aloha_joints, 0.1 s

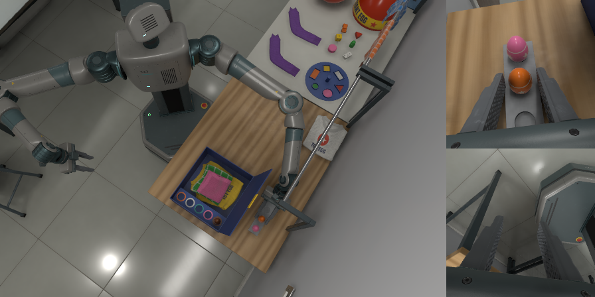R joints 88 87 -91 123 -75 76 -56, 420 -408 113, 0 34 -94, -100 1 0, 51. L joints 84 50 -106 67 131 -33 -52, 815 359 33, 51 -49 -70, -69 -72 0, 47. Torso joints 636. Base. Camera 907 132 1586, -29 7 -95, 18 98 1
[1.469, 0.871, -1.851, 1.171, 2.286, -0.573, -0.900, 0.36, 1.544, 1.523, -1.583, 2.147, -1.306, 1.334, -0.978, 0.40, 0.636, 0.000, 0.000, 0.000]

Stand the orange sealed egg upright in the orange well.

[1.469, 0.870, -1.851, 1.168, 2.286, -0.575, -0.900, 0.34, 1.544, 1.523, -1.583, 2.146, -1.306, 1.334, -0.978, 0.40, 0.636, 0.000, 0.000, 0.000]
